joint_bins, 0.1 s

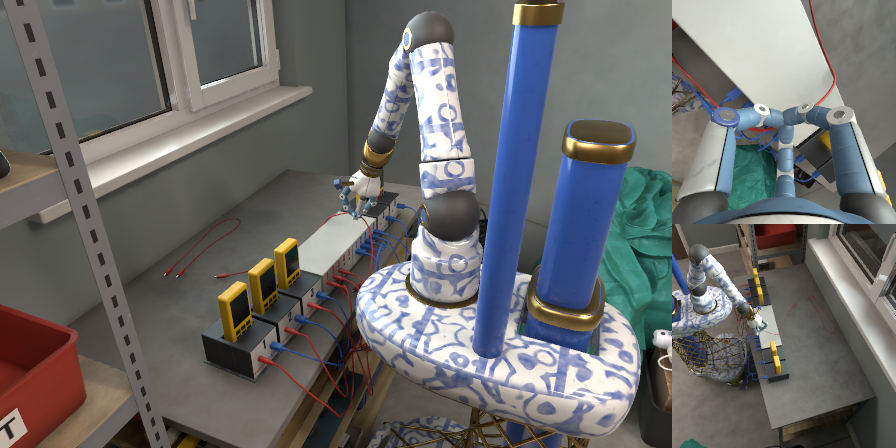R joints 53 22 8 127 33 20 -12, 391 -263 895, 34 -1 -94, 41 -90 16, 0, tips 0 -7 132, 7 2 133, -6 6 134. Torso joints 528. Base. Camera -129 816 1501, 42 -78 -47, -89 -46 -4

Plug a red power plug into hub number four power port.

128 128 128 128 128 128 128 0 128 128 128 128 128 128 128 128 128 128 128 128 128
